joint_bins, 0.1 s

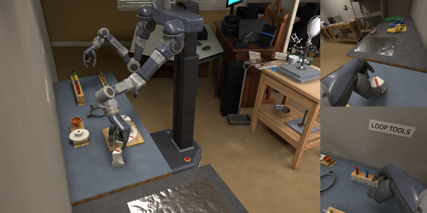R joints 2 25 11 114 25 -98 12, 499 -159 188, 8 48 -88, 100 -5 6, 15, tips 15 26 124, 15 68 125, 6 43 74, -10 40 66, -22 39 59. L joints 9 53 40 58 -71 -77 95, 520 596 109, 30 30 -90, 64 -77 -4, 29, tips 15 -16 124, 15 -78 125, 7 -43 74, -10 -40 66, -22 -39 60. Torso joints 577. Base. Camera 683 1518 885, -32 -79 -53, -93 38 -1

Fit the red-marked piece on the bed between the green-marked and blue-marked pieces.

128 128 128 128 128 128 128 42 128 128 128 128 128 128 128 128 128 128 128 128 128 128 128 128 126 128 126 128 130 131 78 128 128 128 128 128 128 128 128 128 128 128 128 128 128 128 128 128 128 128
